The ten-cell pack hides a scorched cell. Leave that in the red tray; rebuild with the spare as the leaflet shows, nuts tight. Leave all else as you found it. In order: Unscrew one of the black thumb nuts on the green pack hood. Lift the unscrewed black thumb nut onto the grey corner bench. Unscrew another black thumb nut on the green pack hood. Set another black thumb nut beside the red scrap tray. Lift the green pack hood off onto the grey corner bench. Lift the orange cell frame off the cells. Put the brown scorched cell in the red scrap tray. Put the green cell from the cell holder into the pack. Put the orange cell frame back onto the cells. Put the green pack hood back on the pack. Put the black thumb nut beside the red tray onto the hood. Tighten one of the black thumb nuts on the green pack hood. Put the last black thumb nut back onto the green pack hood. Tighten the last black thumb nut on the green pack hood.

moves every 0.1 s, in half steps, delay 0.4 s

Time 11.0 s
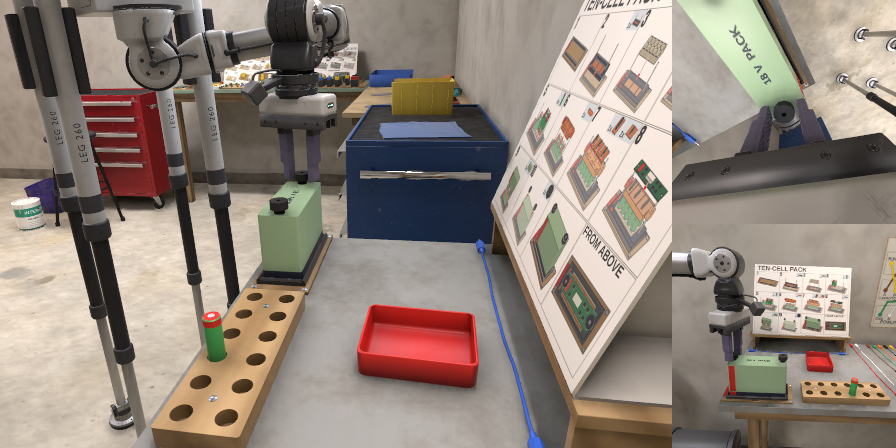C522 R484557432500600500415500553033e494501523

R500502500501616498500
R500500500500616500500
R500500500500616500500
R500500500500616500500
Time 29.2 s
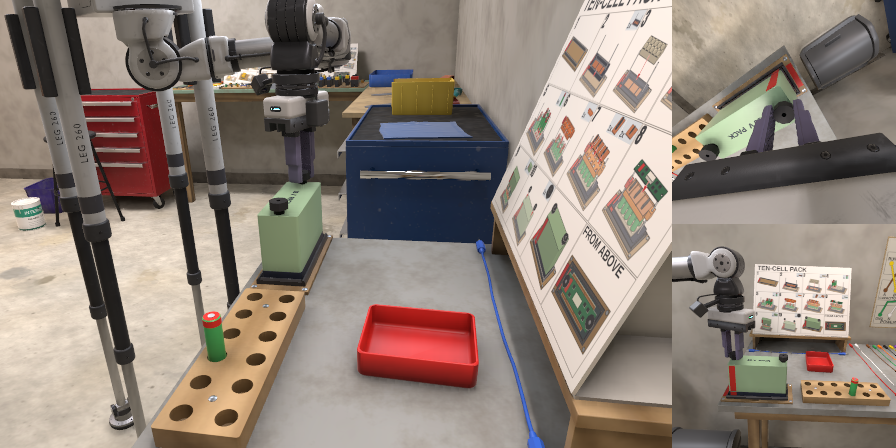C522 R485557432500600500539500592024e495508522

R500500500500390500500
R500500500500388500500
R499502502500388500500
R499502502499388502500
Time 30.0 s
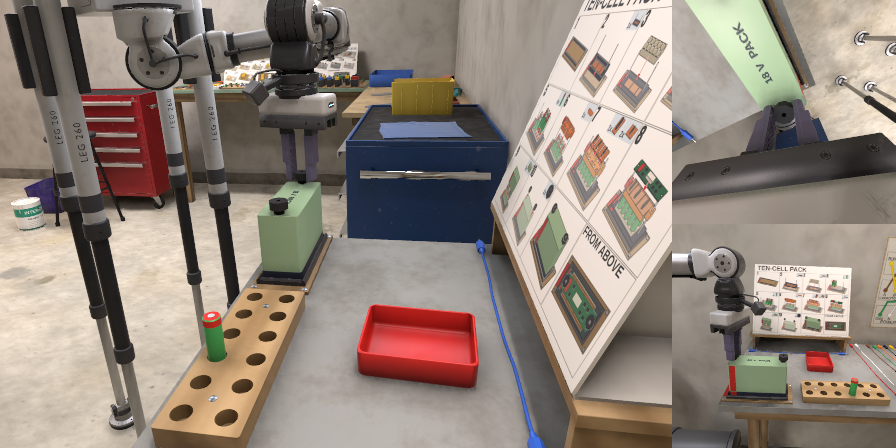C522 R485557432500600500405500530024e494502522

R499502502500388500500e496484502
R499502502500388500500
R500502500500388500500
R498502499499390502500
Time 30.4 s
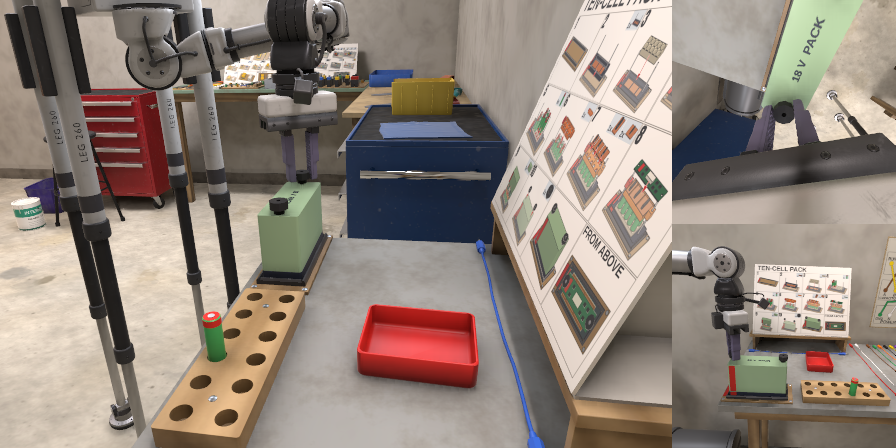C522 R485557432500600500414500449024e493498523

R498502499500390500500
R498502499500388500500
R498502499498388499500e494480501
R498502499498390499500
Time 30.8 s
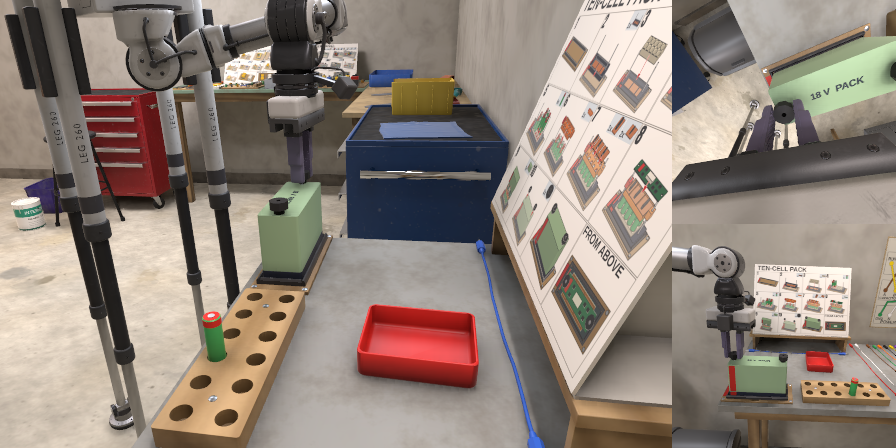C522 R485557432500600500480500402024e492493522

R500502500499390502500
R498502499499414502500
R498502499500458500500
R498502499500488500500
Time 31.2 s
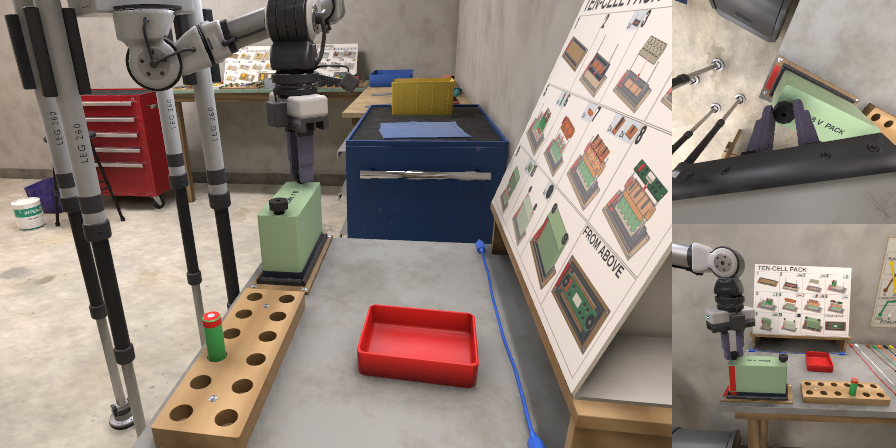C522 R485557432500600500560500420024e491488522

hold
hold
R501502498500502500510
R501502498500502500509
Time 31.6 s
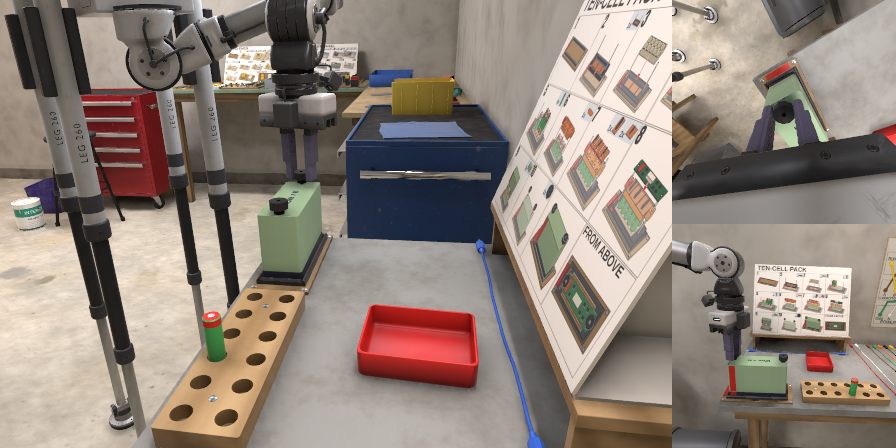C522 R484557432500600500591500458024e489483522

hold
hold
R500500500500526500500
R499498502500570500500
R500500500500600500500
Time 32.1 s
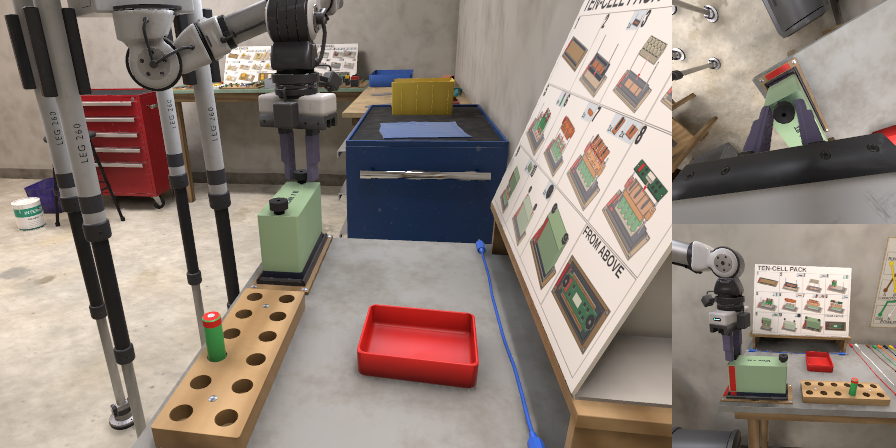C522 R485557432500600500591500458034e489483522

R500500500500610500500
R500500500500612500500
R500500500500612500500e509532502
R500500500500612500500
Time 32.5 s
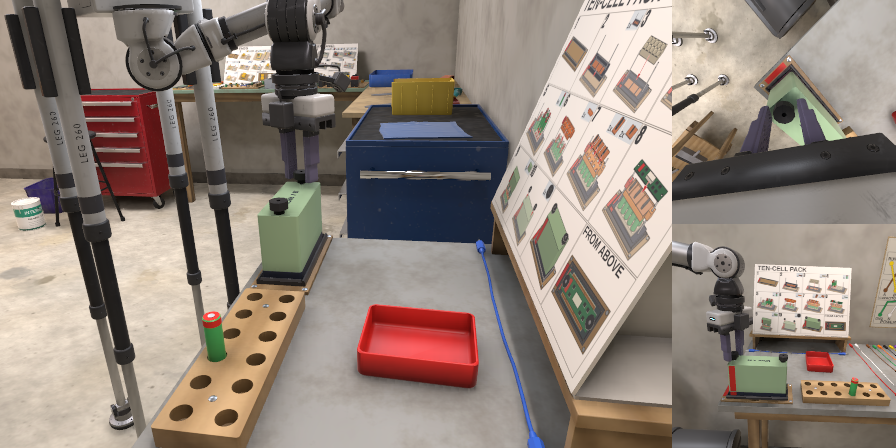C522 R484557432500600500572500430033e490485522

R500500500500610500500
R500500500498610499500
R500500500498612499500
R500500500501612498500
